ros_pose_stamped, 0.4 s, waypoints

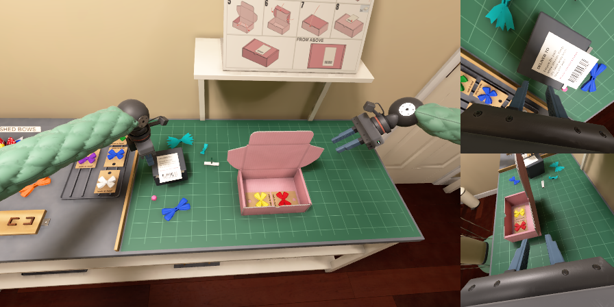R 722 -212 206, -4 71 -70, 100 2 -4, 33. L 736 440 110, 0 0 -100, -90 -43 0, 36. Base. Camera 249 224 796, 59 -9 -80, -5 -100 7
right_pose: {position: {x: 0.7224, y: -0.2122, z: 0.2060}, orientation: {x: -0.651, y: -0.654, z: -0.257, w: 0.288}}
right_gripper: {position: 0.0325}
left_pose: {position: {x: 0.7361, y: 0.4395, z: 0.1102}, orientation: {x: 0.846, y: -0.533, z: 0.002, w: 0.001}}
left_gripper: {position: 0.0359}
base: {forward: 0.0000, left: 0.0000, turn_left: 0.000}

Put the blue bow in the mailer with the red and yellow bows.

right_pose: {position: {x: 0.7227, y: -0.2121, z: 0.2059}, orientation: {x: -0.650, y: -0.654, z: -0.257, w: 0.289}}
left_pose: {position: {x: 0.8127, y: 0.5801, z: 0.0857}, orientation: {x: 0.714, y: -0.700, z: -0.001, w: -0.003}}
base: {forward: 0.0001, left: 0.0000, turn_left: -0.001}
